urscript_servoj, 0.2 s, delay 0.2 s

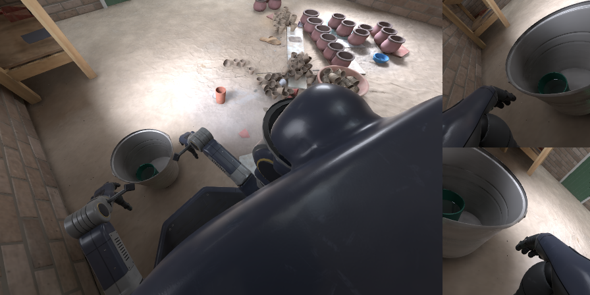R joints -3 -4 -2 105 -4 -64 6, 443 -169 214, 0 0 -100, 100 1 0, 94, tips 15 -8 124, 21 101 125, 4 102 125, -12 102 122, -28 102 104. L joints -4 -3 -3 111 -4 -71 7, 437 166 246, 0 0 -100, -100 0 0, 96, tips 15 12 123, 21 -106 124, 4 -106 125, -13 -107 122, -28 -104 102. Torso joints 21. Camera 79 -45 865, 35 -33 -87, -68 -73 0
servoj([-0.0600, -0.0645, -0.0387, 1.8320, -0.0639, -1.1256, 0.0993]) # right
rq_move(4) # right
set_thumb([0.015, -0.008, 0.124]) # right
set_index([0.021, 0.101, 0.125]) # right
set_middle([0.004, 0.102, 0.125]) # right
set_ring([-0.012, 0.102, 0.122]) # right
set_little([-0.028, 0.102, 0.104]) # right
servoj([-0.0699, -0.0501, -0.0466, 1.9316, -0.0757, -1.2405, 0.1165]) # left
rq_move(0) # left
set_thumb([0.015, 0.012, 0.123]) # left
set_index([0.021, -0.106, 0.124]) # left
set_middle([0.004, -0.106, 0.125]) # left
set_ring([-0.013, -0.107, 0.122]) # left
set_little([-0.028, -0.104, 0.102]) # left
set_torso([0.021])

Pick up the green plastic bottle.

servoj([0.0835, -0.2388, 0.1951, 1.9170, 0.2799, -1.1047, -0.3675]) # right
rq_move(15) # right
set_thumb([0.015, -0.006, 0.124]) # right
set_index([0.021, 0.100, 0.125]) # right
set_middle([0.004, 0.099, 0.125]) # right
set_ring([-0.013, 0.100, 0.122]) # right
set_little([-0.028, 0.100, 0.105]) # right
servoj([-0.0701, -0.0485, -0.0469, 1.9323, -0.0766, -1.2428, 0.1176]) # left
